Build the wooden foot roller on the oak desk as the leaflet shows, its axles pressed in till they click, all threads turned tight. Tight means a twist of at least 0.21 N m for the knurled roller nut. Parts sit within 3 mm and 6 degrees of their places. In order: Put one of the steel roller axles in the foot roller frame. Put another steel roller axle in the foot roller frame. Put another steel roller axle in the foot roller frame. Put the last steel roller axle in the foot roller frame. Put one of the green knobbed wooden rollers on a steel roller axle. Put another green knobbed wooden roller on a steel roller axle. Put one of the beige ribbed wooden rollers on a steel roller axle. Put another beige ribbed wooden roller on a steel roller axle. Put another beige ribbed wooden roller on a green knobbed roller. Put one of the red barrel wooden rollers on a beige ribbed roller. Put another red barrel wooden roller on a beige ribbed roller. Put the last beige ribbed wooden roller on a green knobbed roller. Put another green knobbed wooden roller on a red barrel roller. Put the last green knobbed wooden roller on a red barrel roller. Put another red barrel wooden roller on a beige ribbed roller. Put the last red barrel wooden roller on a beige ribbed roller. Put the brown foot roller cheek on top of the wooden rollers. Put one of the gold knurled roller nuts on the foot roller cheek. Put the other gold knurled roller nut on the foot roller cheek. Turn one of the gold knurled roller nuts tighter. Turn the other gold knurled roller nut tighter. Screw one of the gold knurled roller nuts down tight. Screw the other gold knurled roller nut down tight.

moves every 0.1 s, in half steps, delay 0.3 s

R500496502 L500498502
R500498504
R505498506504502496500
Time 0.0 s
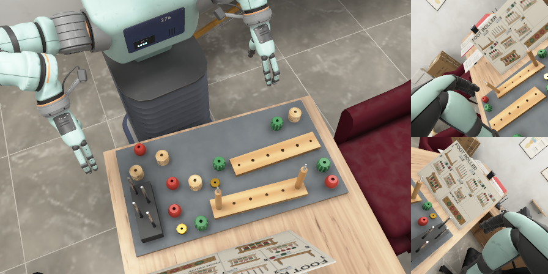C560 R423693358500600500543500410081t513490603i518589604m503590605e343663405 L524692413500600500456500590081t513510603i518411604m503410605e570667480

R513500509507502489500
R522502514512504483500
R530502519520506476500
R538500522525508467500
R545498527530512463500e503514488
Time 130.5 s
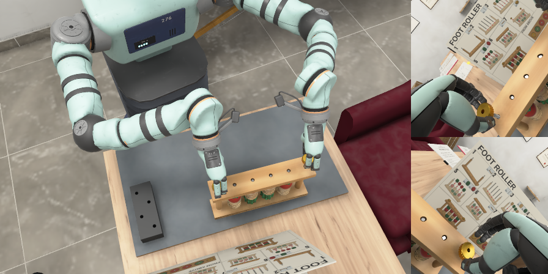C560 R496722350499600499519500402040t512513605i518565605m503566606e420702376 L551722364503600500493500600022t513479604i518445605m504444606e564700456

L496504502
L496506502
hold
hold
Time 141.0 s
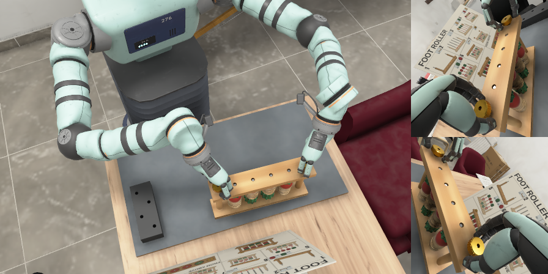C560 R496729351499600500576501435032t512517604i518562605m503561605e408709374 L552729365501600501531499595031t513482604i518438605m503439605e564704456

R498496502500392498500t500505500i500494500m500494500 L498496502500392500500i500505500m500504500
R498498502500392500500t500501499i500498499m500499499 L498496502500392500500t499500500i500501500m500499500
R498496504498442498500t500506499i500496499m500499499 L498494502500440498500t500496499i499504499m500501500
R498496504498530500500t501511497i499493498m500498498 L498494504500528498500t501490497i499507498m500502499
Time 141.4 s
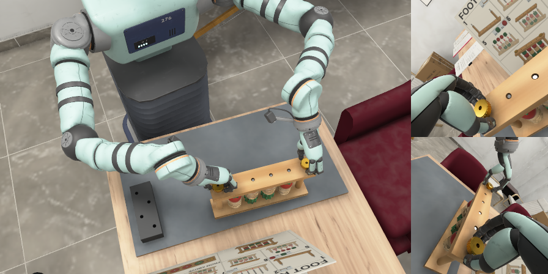C560 R496729350500600500599500512026t513520604i518559606m503559606e412710375 L552729365500600501451499587026t513480604i518441606m503441605e564698455

R496494504498590502500m500498499 L496496504500588500500t502486497i499508498m500504499
R498496504500606500500t501511497i499493498m500498499e432532489 L498494504500608500500t501488497
R498496504500608498500t502511497 L500494504500610500500t501488497i500510497m501504499
R498496502500608498500t502512497i500493498 L500494502500610502500i500511497
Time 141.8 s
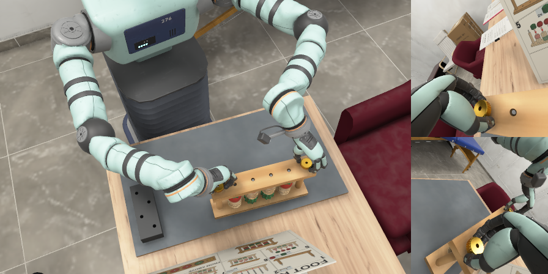C560 R496729350500600500589500545023t513521604i518557605m503557605e419707376 L552730364500600500425500566024t513478604i518442605m503442605e560695450

R498496502500608498500 L500494502500610502500t500489497
R498496502502608498500e522476500 L498494502498608500500
R500496502502608498500t501506499i500496499m500499500 L498494502498608500500t500494499i500505499m500502500
R498496502500610500500t501500500i499500500m500499500 L498494500500608500500t500499500i499500500m499500500
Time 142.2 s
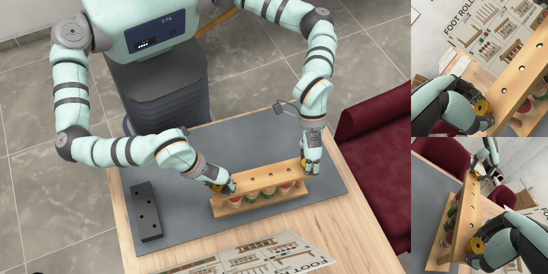C560 R496729350499600500594500465023t512522604i518557605m503557604e406710374 L552730365501600501498499600022t513477604i518442605m504443605e566702458

R498494502498560500500t501499500i500501500m500501500 Lt500501500i500499500m500499500
R498496502500470500500t501498500i500502500m500502500 L496496502500470500500t499501500i500498500m500498500
R496496504502412502500t501498500i500502500m500503500 L496496504500410498500t499501500i500498500m500497500
R496496502500394500500i500502500 L494496505498394498500t500502500i500497500m500496500
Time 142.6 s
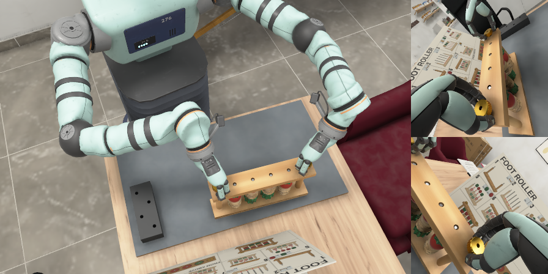C560 R496729350501600500537500407024t511521604i518558605m503557605e413703374 L552729364500600501572499569024t514478604i518441605m503443605e558703448

R496496500500390500500 L496496502498392500500i500498500m500498500
R498498498500390500500t500499500i500501500m500501500 L496496502500392500500t500503500i500499500m500499500
R498498498500392498500t501505500i500496500m500496500 L496498500500392500500t499496500i500506500m500504500
R498498498502392498500t501505500 L500498500498392500500t499495500i500505500
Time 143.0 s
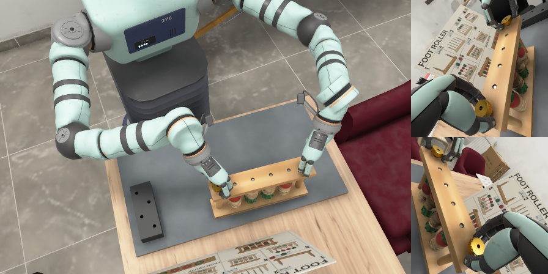C560 R496729351500600500575501434029t512519604i518560605m503560605e407707374 L552729365501600501532499595028t513480605i518439605m503440605e565703457

R498496502500392498500i500496500 L500496502498392500500i500506500m500504500
R500496504500392498500i500499499m500501500 L498496502500392500500i500502499m500499500
Rt500507498i500496499m501500500 L498494502500440500500t501493498i500505498m500501499
R498496504498530500500t500513496i500493498m501498499 L498494504500528500500t503487497i500508498m500503499
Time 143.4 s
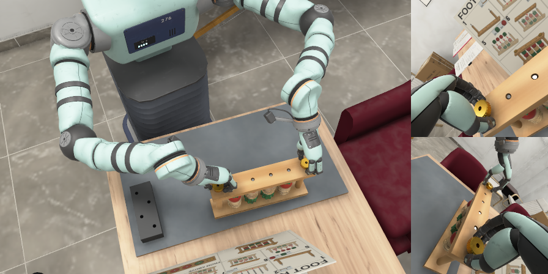C560 R496729350500600501599500512025t513521604i518559605m503558605e411710375 L552730365500600501451500587025t513479605i518441606m503441605e564696455

R498496504498590502500 L498494504500588500500t503486496
R498496504498606500500t501513497i499492498m500496499e432528489 L498494504500606500500i499510498m500504499
R498496504500608500500 L498496504500610500500t501487496i499511497
R498496502500608498500 L500496502500610500500t500488497
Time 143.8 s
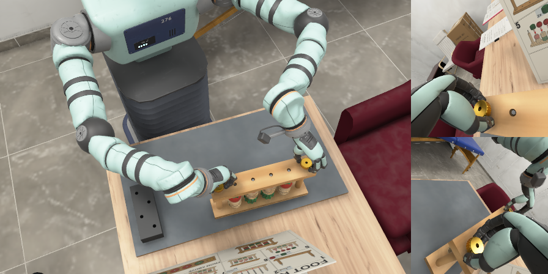C560 R496729350500600501589500545023t513522604i518558605m504557605e418707376 L552730364500600500425500566023t513478604i518442605m503442605e561694451

R498496502500608498500t503512497m500497499 L500494502500608500500
R498496502502608500500 L498494502500608502500
R498496502502608500500t501506499i500496500m500498500 L498494500500608502500t499493499i500505499m500502500
R498496502500610500500t499500500i500499500m501500500e561468508 L498494500500608502500t500499500i500499500m500499500
